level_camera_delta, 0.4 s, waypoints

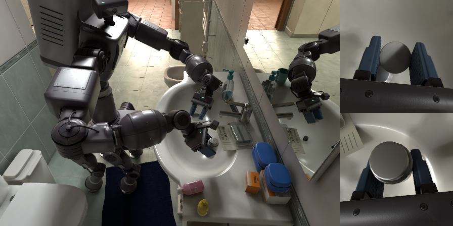R 150 634 527, 71 68 -18, -22 -4 -98, 39. L 125 688 777, -40 67 -62, -84 0 55, 41. Camera 1557, 0 65 76, 100 1 0

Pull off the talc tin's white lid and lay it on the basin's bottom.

R530509398499536495490 L509575480502490500490
